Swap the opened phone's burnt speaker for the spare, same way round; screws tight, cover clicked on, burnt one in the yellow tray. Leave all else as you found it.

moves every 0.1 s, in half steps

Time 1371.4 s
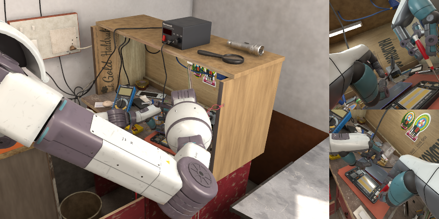C528 R521683539495600506530495595000t522544653i524570655m509556579e514631396 L510692568573566521442574466000t524455633i527428636m509446592e346672520

R498504501
R500504500
R500506500
hold
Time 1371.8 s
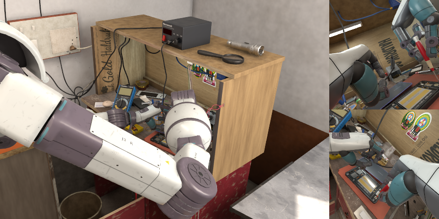C528 R521683539495600507530495595000t522544653i524570655m509556579e514632396 L510692568573566521442574466000t524455633i527428636m509446592e346672520

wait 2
R500498500
R500494500
R502494499
R503496498
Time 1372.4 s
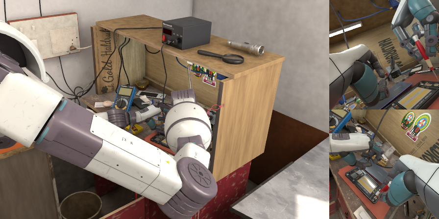C528 R521683539495600506530495595000t522544653i524570655m509556579e514631396 L510692568573566521442574466000t524455633i527428636m509446592e346672520

R503500498
hold
R500502500
R500504500
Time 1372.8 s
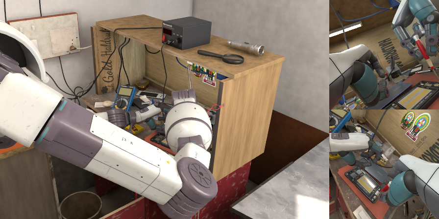C528 R521683538495600506530495595000t522544653i524570655m509556579e514631395 L510692568573566521442574466000t524455633i527428636m509446592e346672520

R500506500
R500506500
hold
hold
hold
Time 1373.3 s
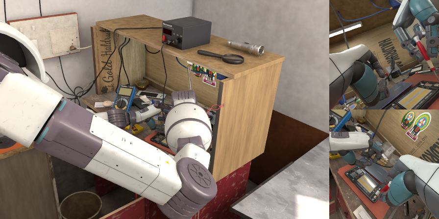C528 R521683538495600507530495595000t522544653i524570655m509556579e514632395 L510692568573566521442574466000t524455633i527428636m509446592e346672520

R500502500500524500500
R499502498500552500500e477532505
R494502499500576500500
R496502498499590498500
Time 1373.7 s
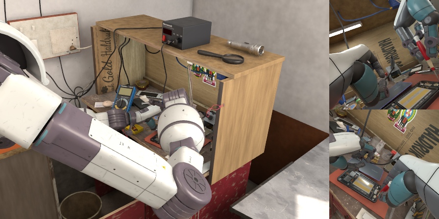C528 R521684538496600508557496582000t522544653i524570655m509556579e510637397 L510692568573566521442574466000t524455633i527428636m509446592e346672520

R496502498498598497500
R497502499498600497500e437552579
R497502502498600497500
R496502501498598497500e436532604
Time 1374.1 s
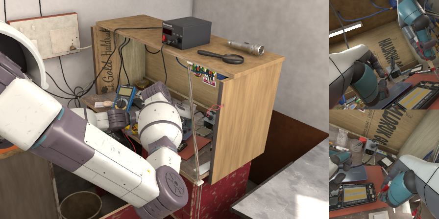C528 R521684538500600509593497536000t522544653i524570655m509556579e498648411 L510692568573566521442574466000t524455633i527428636m509446592e346672520

R496502501497596495500
R497502499495588496500
R497500502496556498500
R498498501496524498500
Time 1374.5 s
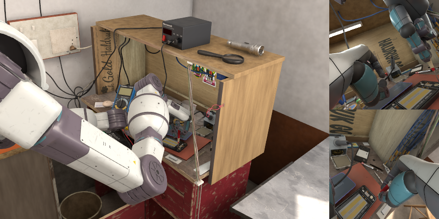C528 R520684538505600507596497472000t522544653i524570655m509556579e486652428 L510692569573566521442574466000t524455633i527428636m509446592e346672520

R502494499
R502492499499494498500e514490496
R503492501499456498500
R504494499500416500500
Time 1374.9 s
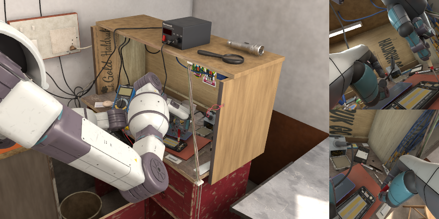C528 R520683537506600506596496474000t522544653i524570655m509556579e489651426 L510692568573566521442574466000t524455633i527428636m509446592e346672520

R503498498500394500500e573476381
R505498497501388502500
R504498499502386503500e575450392
R503502501503388505500
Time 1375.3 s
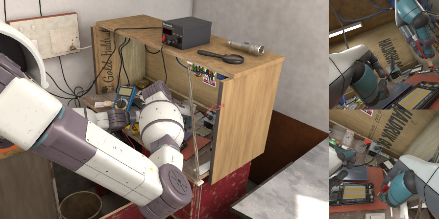C528 R521682538502600506589495545000t522544653i524570655m509556579e503644405 L510692568573566521442574466000t524455633i527428636m509446592e346672520

R504500502503396505500
R502500503503404505500
R505498504505428504500e542446477
R504498502505464504500
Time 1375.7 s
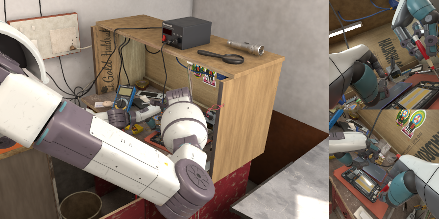C528 R521683538497600505534496594000t522544653i524570655m509556579e514632396 L510692568573566521442574466000t524455633i527428636m509446592e346672520

hold
R497498499502498503500
R500498500
hold
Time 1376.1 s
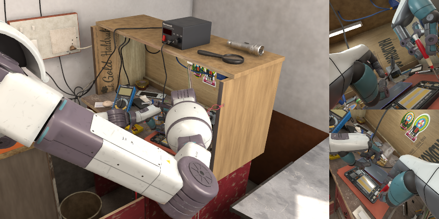C528 R522682538495600507530495595000t522544653i524570655m509556579e515631395 L510692568573566521442574466000t524455633i527428636m509446592e346672520

R500502500
R496502501
R496502501
hold
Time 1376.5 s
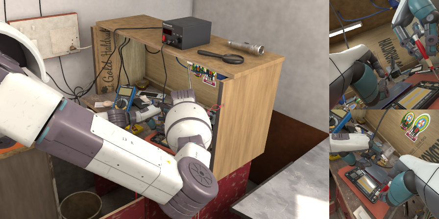C528 R521682539495600507530495595000t522544653i524570655m509556579e515631395 L510692568573566521442574466000t524455633i527428636m509446592e346672520

R500502500
R500504500
R500506500
R500508500
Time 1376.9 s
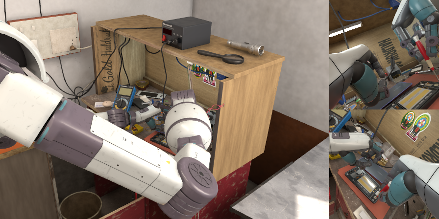C528 R521683539495600507530495595000t522544653i524570655m509556579e515631395 L510692568573566521442574466000t524455633i527428636m509446592e346672520

R500506500
hold
hold
hold
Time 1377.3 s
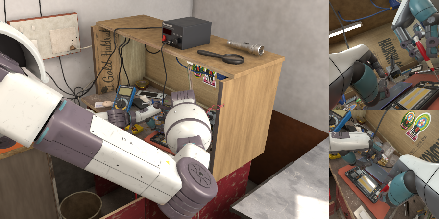C528 R521684539495600507530495595000t522544653i524570655m509556579e514631395 L510692568573566521442574466000t524455633i527428636m509446592e346672520

R499504498500524500500
R497506499500550500500
R493506497500576500500
R496504498499590498500
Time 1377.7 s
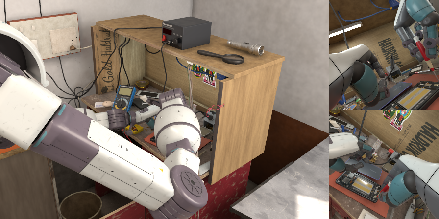C528 R521684538496600509563496577000t521544653i524570655m509556579e510638397 L510692568573566521442574466000t524455633i527428636m509446592e346672520

R496504498499598498500e439558561
R496504501499600498500
R497504499496600498500e435542595
R494504499496600498500
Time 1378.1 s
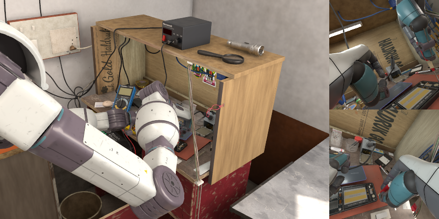C528 R521684537501600509598497520000t520544653i524570655m509556579e497649410 L510692568573566521442574466000t524455633i527428636m509446592e346672520

R496504501495596496500e435522609
R494504502495588496500
R497504499495556496500
R497504499496524498500
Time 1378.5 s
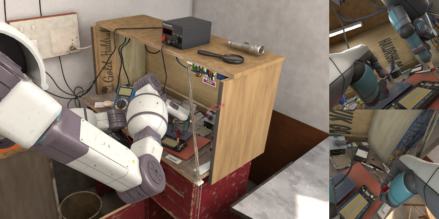C528 R520684537506600506596496471000t521544653i524570655m509556579e486652428 L510692569573566521442574466000t524455633i527428636m509446592e346672520

hold
hold
R500498500
R501490502500492500500
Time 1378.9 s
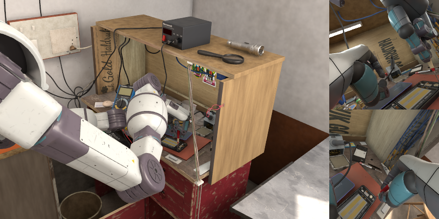C528 R520684537506600506595496470000t521544653i524570655m509556579e485652429 L510692568573566521442574466000t524455633i527428636m509446592e346672520

R503490501500456500500e538490452
R504492499500416500500e566480407
R505498497500394500500e577472383
R506498498501388502500
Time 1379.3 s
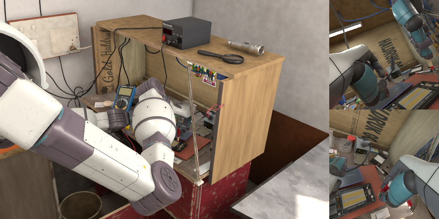C528 R520683538504600507598495518000t521544653i524570655m509556579e496649415 L510692568573566521442574466000t524455633i527428636m509446592e346672520

R506500501502388503500
R504500502502388503500e570442409
R502500503505396504500
R506498501503404505500
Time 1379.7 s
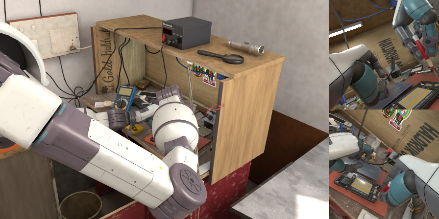C528 R520683538498600506552496585000t521544653i524570655m509556579e509638398 L510692569573566521442574466000t524455633i527428636m509446592e346672520

R504500502503428505500
R504498502505464504500
hold
R500500500502498503500
